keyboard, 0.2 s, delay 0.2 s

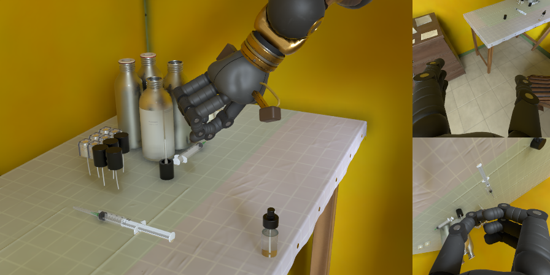R -17 293 691, -58 81 11, -69 -41 -60, 0, tips 0 0 145, 23 11 109, 0 12 108, -23 11 109. L 27 162 -281, -49 58 65, 84 12 53, 126, tips 0 76 145, 23 -74 147, 0 -74 147, -23 -74 147. Camera 455, -1 40 92, 100 1 0

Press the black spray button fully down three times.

R> d18 s20 i5 q4 l5 L> a1
